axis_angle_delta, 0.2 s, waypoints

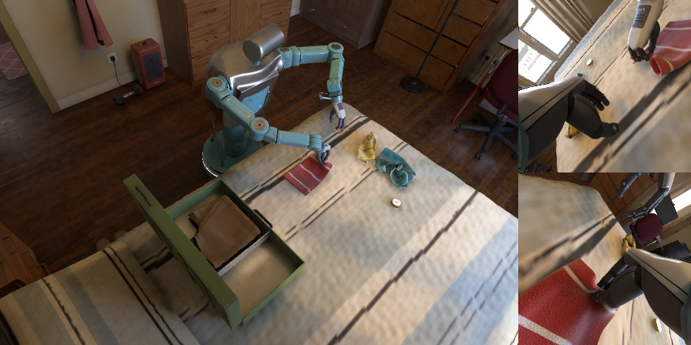R 662 83 61, 17 2 -99, -2 100 2, 3, tips 13 28 124, 18 46 124, 3 46 125. L 567 267 146, -4 0 -100, -99 14 4, 40, tips 15 -20 124, 21 -74 125, 4 -74 125. Base. Camera 1235 -1018 1409, -42 45 -79, 66 75 7

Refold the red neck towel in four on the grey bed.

right position: 0.0 -1.3 1.4; rotation: 1.00 0.00 0.00 3.2; gripper: 0.0; thumb: 0.3 2.1 -0.6; index: 0.2 -1.1 -0.5; middle: 0.1 -0.5 -0.3
left position: 0.0 0.0 0.0; gripper: 4.0; thumb: 0.0 0.0 0.0; index: 0.0 0.0 0.0; middle: 0.0 0.0 0.0
